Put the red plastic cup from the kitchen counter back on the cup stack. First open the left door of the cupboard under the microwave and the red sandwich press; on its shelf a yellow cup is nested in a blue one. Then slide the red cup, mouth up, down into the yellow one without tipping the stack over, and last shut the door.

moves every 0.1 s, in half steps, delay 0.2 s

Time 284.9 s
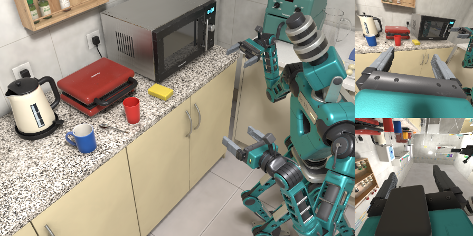C540 R563681568424507435565519427094e625747596 L547679447447507585585507553094e609740390

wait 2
R498498497497500500500
R495494494493498501500
R493488491487496500500
R489484486482494499500e500500500
R486482483479494499500e503500500
R484478479473492498500e500502497
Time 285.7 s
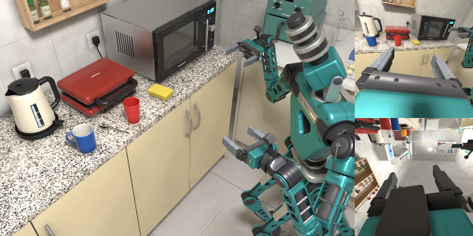C540 R561678566426501432567512427094e624747596 L547679447447507585585507553094e609741390

R481472479469490499500e499502496
R480470478465490497500e498504494
R479470476458488495500e497506492
R476468476454486493500e497506492
R474466480450484491500e497506492
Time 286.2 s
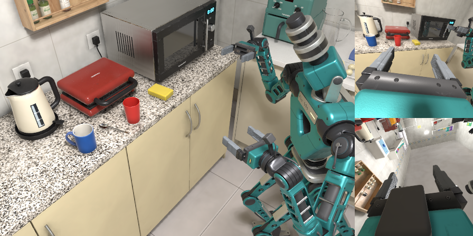C540 R556671560433481428574488434094e624748595 L547679447447507585585507553094e609741390

R474466482446484489500e497506492
R472468484442482487500e498508491
R470472488438480485500e498508491
R467478493435480482500e500508490
R463486498433480479500e500508490
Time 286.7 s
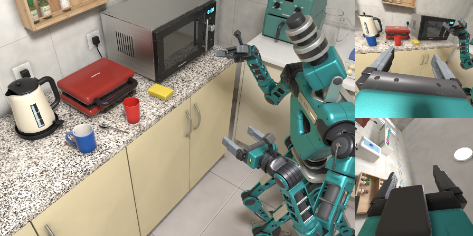C540 R548662555441452436579450464094e623749593 L547679447447507585585507553094e609740390

R461494502432480477500e499508488
R458506505430480476500e500508490
R457518506428480473500e501506489
R456530509427480471500
R456544509427482471500
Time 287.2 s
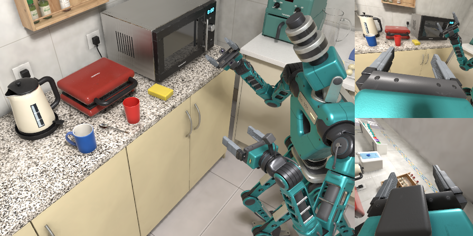C540 R537662555437431464566428522094e622751590 L547679447447507585585507553094e609740390

R455560507427486468500e501506492
R458572505427488468500e500504497
R466582501430490468500e500502497
R473592498434492468500e500500497
R478600494439496467500e498498501
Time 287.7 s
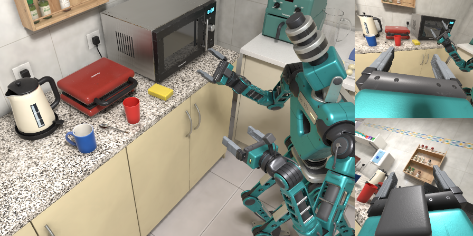C540 R526679557420439501541448575094e622753587 L547679447447507585585507553094e609740390

R485604494444502467500e495496506
R495606494451506470500e493494511
R504606495457508470500e493492513
R513606497461510470500e493494511
R523604497464512470500e495494509
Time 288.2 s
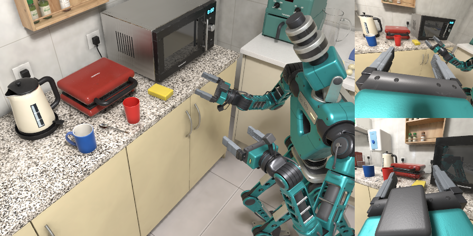C540 R523708555408472526532482593094e622752588 L547679447447507585585507553094e609740390

R532598498471516472500e495494509
R540592502475518474500e493494508
R542584505477518477500e496496508
R545574506481518479500e496496505
R546564507485518481500e496496505
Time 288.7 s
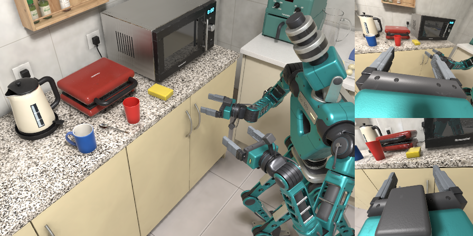C540 R533734555410505543543499590094e621751591 L547679447447507585585507553094e609741390

R546556510491516485500e496496505
R543548510492516486500e498496504
R539538508493514488500e497498502
R533530507495512491500e497498502
R528524506497510492500e498498501
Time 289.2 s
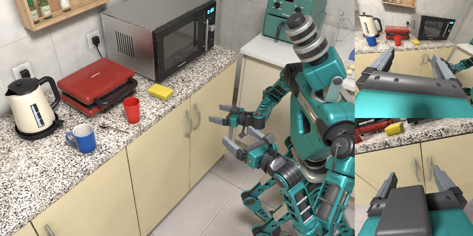C540 R545749557419522554556501583094e620749593 L547679447447507585585507553094e609740390

R519516505498508494500e498498501
R514510505
hold
hold
hold
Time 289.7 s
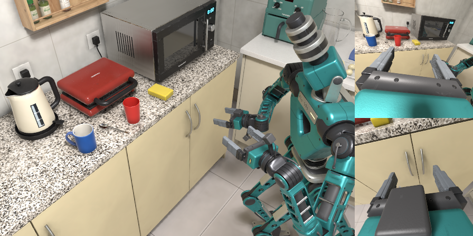C540 R550753558423526559561500580094e620749593 L547679447447507585585507553094e609740390

R488514504498502497460e506506495
R473530508496502495460e516512488
R460548514494500492460e524514482
R446562519491500489460e512510486
R440570521489500486463
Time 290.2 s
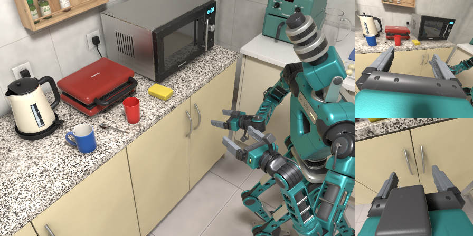C540 R544759560425530558561500579081e623751591 L547679447447507585585507553094e609740390

R436572522489500486500
R436572522489500486500
R436570522489498486500
R440562524491498489500
R444550526491500492500e466496499
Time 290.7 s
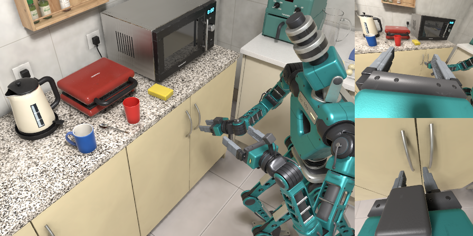C540 R527778566430545555562500579044e618752588 L547679447447507585585507553094e609740390

R451534525
R460518526498498497460
R468510525499498498460
R475506520500500500460
R487504510500500500461
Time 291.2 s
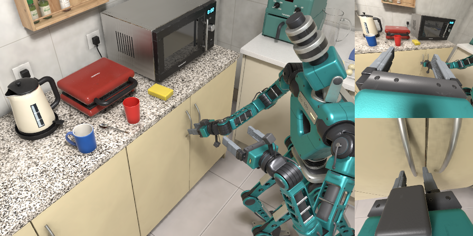C540 R515787574432550553561500579039e611751588 L547679447447507585585507553094e609740390

R496500501
hold
R500500500
hold
hold
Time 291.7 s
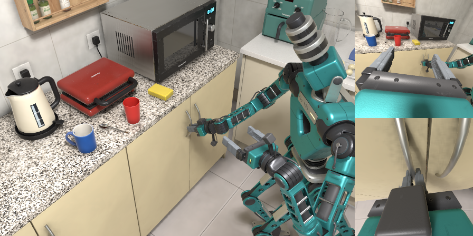C540 R513787575432550553561500579012e610751588 L547679447447507585585507553094e609740390

Re492492509
R499500498e477480523
Re468470530
Re465466530
Re465466527
Re466466524
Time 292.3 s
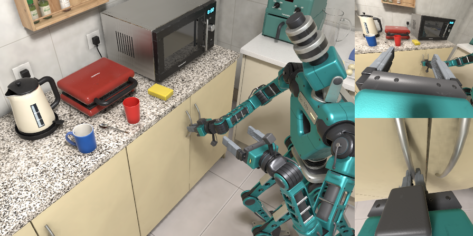C540 R513787575432550553562500579012e604745594 L547679447447507585585507553094e609740390

Re466466521
Re468468517
R507500492500502500500
R515500483500504500500e492500496
R528500471500506500500e497510487
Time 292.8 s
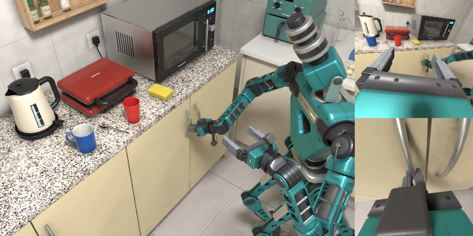C540 R513787575432550553562500579012e597738598 L547679447447507585585507553094e609741390

R539500459500508500500e501520479
R548498445500510500500e503528468
R554498433500510500500e502534458
R555498424500508500500e502536450
R553498418500504500500e501536446
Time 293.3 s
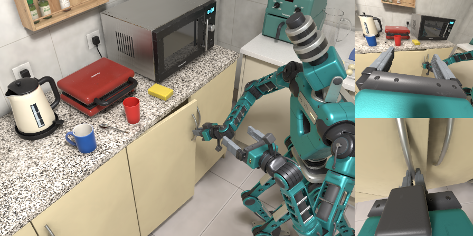C540 R525787562437550560569500572012e597744591 L547679447447507585585507553094e609740390

R548498415e500534444
R544498410500496500500e505536438
R539498406500492500500e508534435
R535500405500490500500e505526435
R526500403500488500500e498520436
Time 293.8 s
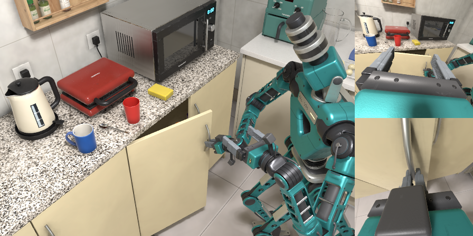C540 R537787542438550561570500572012e598754575 L547679447447507585585507553094e609741390

R521500400499484498500e497516434
R517500398499482498500e494512434
R511500397500482500500
R506500397500484500500
R501500398497486500500
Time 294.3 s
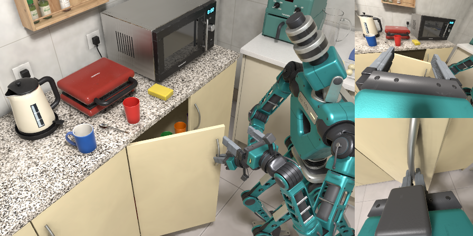C540 R545787515431550553561500580012e597758556 L547679447447507585585507553094e609740390

R496500397497488500500e490494419
R490500399500492500500e488486413
R486500404500494500500e487478411
R483500410e473466417
R481500421e469460425
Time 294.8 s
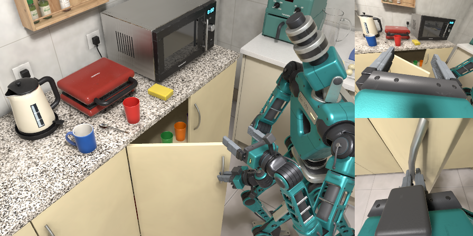C540 R545787487426550546553500585012e595756532 L547679447447507585585507553094e609740390

R481500436e484466437
R486500455e496476452
R489500470
R493500485
R496500495
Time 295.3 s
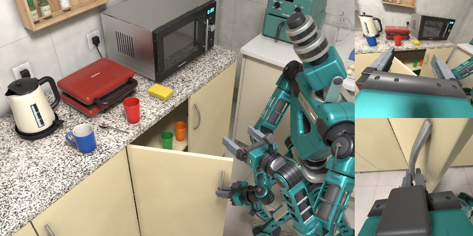C540 R541787470426550545552500585012e592748516 L547679447447507584585507553094e609740390

hold
hold
R498500501500500500512
hold
hold
R500500500
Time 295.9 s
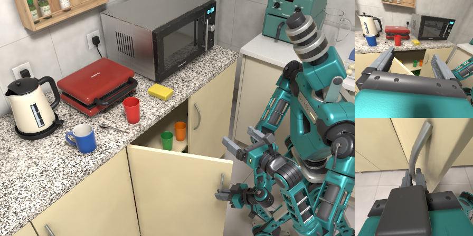C540 R540787468426550545552500585023e592747515 L547679447447507585585507553094e609740390

R506500498499498498508
R520496490499492498500
R538494483499486498500e497506512
R550492479496480498500e493508521
R552494482492474496500e497514532
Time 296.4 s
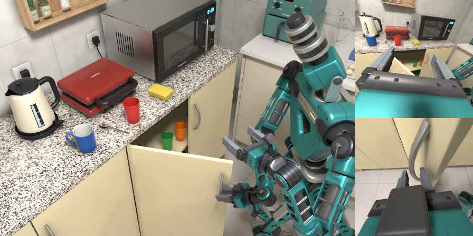C540 R545786466424551540547500588032e592748517 L547679447447507585585507553094e609741390

R547498489489470496500
R542498498486468495500e504524560
R539494508485466494500
R539488520487466493500
R534480540490468490500
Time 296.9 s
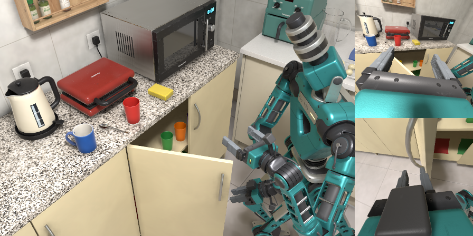C540 R559784465419558508517510598032e592753531 L547679447447507585585507553094e609740390

R528472559494468489500
R513460576498470494500e467484614
R494452583498474501505e463468615
R472444585500480510500e466458610
R455440578500486520515e471450599
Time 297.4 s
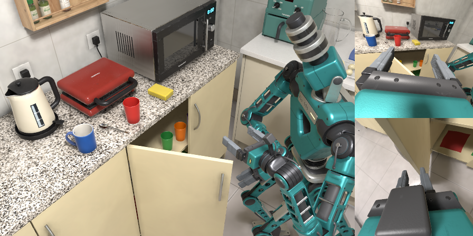C540 R563776481423562484491515599032e585751560 L547679447447507585585507553094e609741390

R438438566498490524500e474444587
R426436555498494524511e478442576
R421434549499498521500e482442565
R419434543499500518510e483442556
R420434540498502514500e484444548
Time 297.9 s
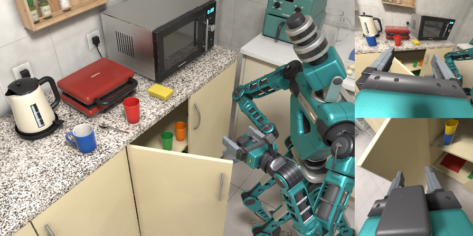C540 R546758499414546476480512597056e578736584 L547679447447507585585507553094e609740390

R421434539499504511509e485446539
R423432537501506507500e486448531
R424430539502510506508e486450524
R424430539502512503500e484452515
R425430538504514502508e481456508
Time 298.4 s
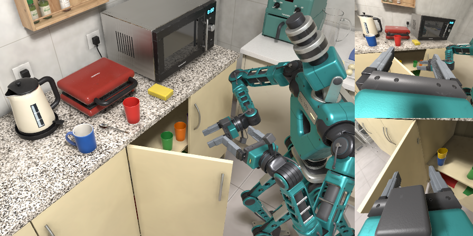C540 R525740510409537480483511598082e574721594 L547679447447507585585507553094e609740390

R423430537506518501500e476458498
R421434536506520501504e474462490
R417440534506520501500e473466485
R412448533507520499500
R408456531507518499500
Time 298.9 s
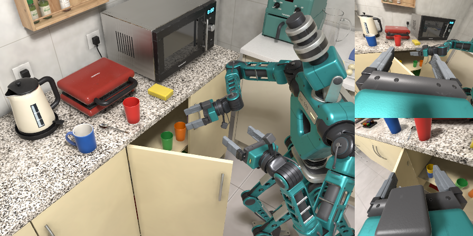C540 R503721520407537497499506600094e568710593 L547679447447507585585507553094e609740390

R405464528504516499500
R408474521504514499500
R418484516503510500500e478482472
R440490511503506500500
R463494508
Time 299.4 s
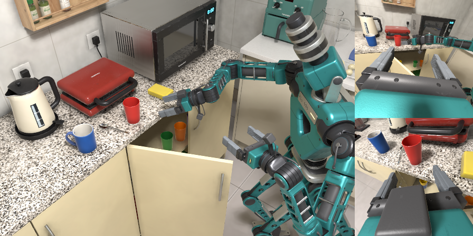C540 R478712527408538512514501599094e560704585 L547679447447507584585507553094e609740390

R484500502
hold
hold
R502500499
R494502499
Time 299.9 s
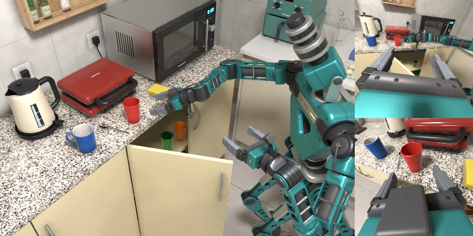C540 R473712528409538514515500599094e559703583 L547679447447507585585507553094e609740390

R481504502
R467508506
R451510508
R442510510
R442508510
R448506508
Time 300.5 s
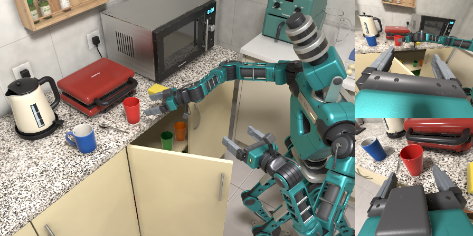C540 R464714529409538514515500599094e557704579 L547679447447507585585507553094e609740390

R452502507e489492476
R457502506501500502470e489490476
R464502505e490488480
R475502504e493496485
R488498501e495498491
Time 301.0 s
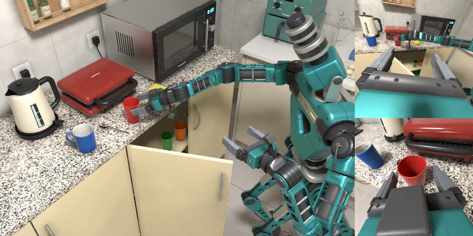C540 R450715532409538514515500599087e554702573 L547679447447507584585507553094e609741390

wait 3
R500500500500500500494
hold
hold
R506484498
R516468498
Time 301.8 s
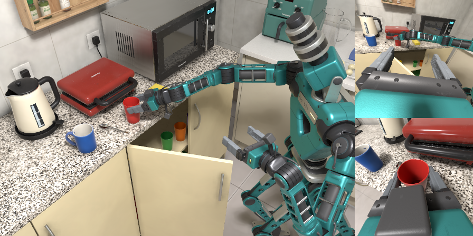C540 R448715532408538514515500599070e554702572 L547679447447507585585507553094e609740390

R540462496
R565468492499502498500
R584480490
R594494490500500497500e520500545
R598510495
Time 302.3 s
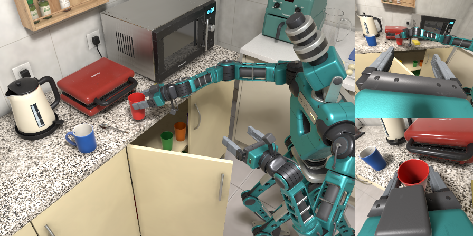C540 R459707530409538514516500599070e557701579 L547679447447507585585507553094e609740390

R597524501
R587546508
R576562519499504498500
R564574526e535528539
R553582532500504500500e537526537
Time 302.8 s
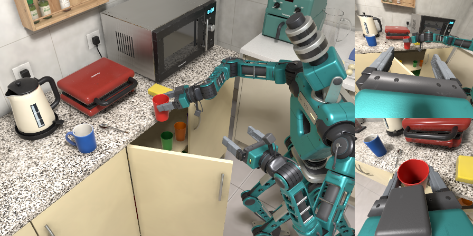C540 R486716531409539515516500599070e564706590 L547679447447507585585507552094e609741390

R547586537501506502500e540528538
R544586540500506500500
R541584539
R539584540500504500500
R537578537
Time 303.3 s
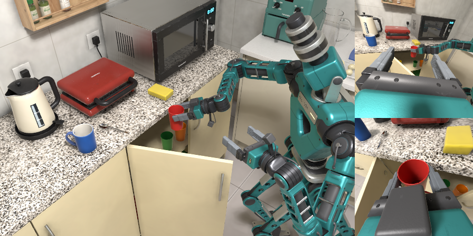C540 R499738541410539518520500598070e575713600 L547679447447507585585507553094e609740390

R533570533500502500500
R524552524502502499500e520506512
R516534518
R507518509
R502506503
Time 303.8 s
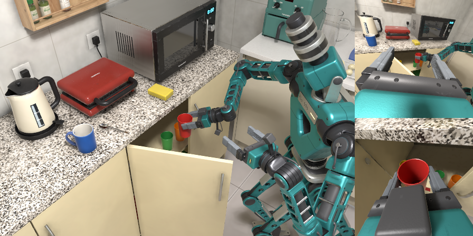C540 R507754549410539520522500598070e583717604 L547679447447507585585507553094e609740390

hold
hold
hold
R500500500
R500508500e499508498 L500508500e500510500
R500524500e500524500 L500524500e500524500
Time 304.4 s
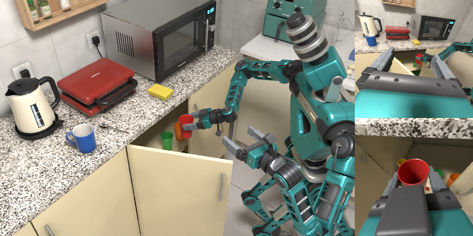C540 R507755549410539521522499598070e583717605 L547679447447507585585507553094e609740390

R500538500e500538500 L500538500e500538500
R500548500e499544498 L500548500e504546502
R500550500e499546498 L500550500e507548502
R500546500e499544498 L500546500e504544502
R500542500e500542500 L500542500e501542502
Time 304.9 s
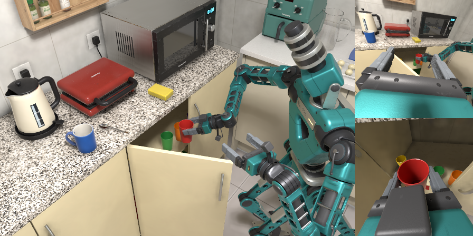C540 R507766549410539521522499597070e583727604 L547690447447507585585507553094e610751390

R500540500e500540500 L500540500e500540500
R500538500e500540500 L500540500e499538498
R500538500e500540500 L500538500e498538497
R500530500e498536501 L500530500e492534496
R500516500e498524501 L500516500e490520497
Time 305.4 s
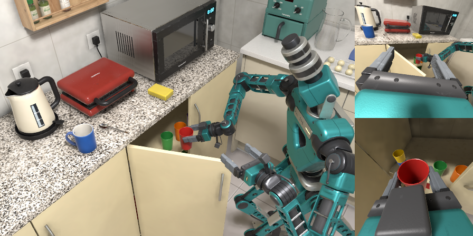C540 R507778549410539521522499598070e583738604 L547701447447507585585507553094e610762390

hold
hold
R500500500
hold
hold
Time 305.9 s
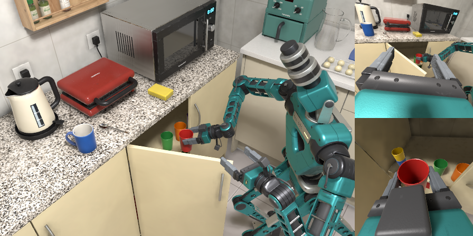C540 R507779549410539521522499598070e583741605 L547703447447507585585507553094e609764390

R490500497 L500500500
R475500494498498501500
R453500491
R433500489500496500500
R418498486500494500500e466496473
R406498484500492500500e461494467
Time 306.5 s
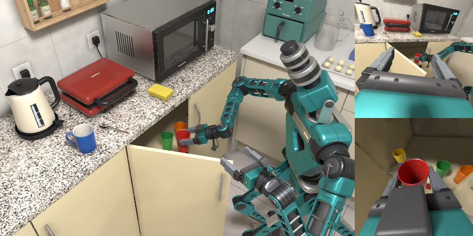C540 R500779548410538520521500598070e579742601 L547703447447507585585507553094e609764390

R402498482500492500500e461498460
R400498482500492500500e460498455
R400498482500492500500e459496451
R400498482500492500500e460496445
R405498483500492500500e462494441
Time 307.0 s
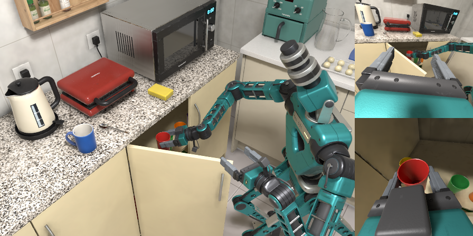C540 R471779543409539513514500599070e568741590 L547703447447507584585507553094e609765390

R413498486500492500500e463494440
R423500489500494500500e469494441
R432502494500496500500e472494441
R446500496500496500500e478492449
R462500497
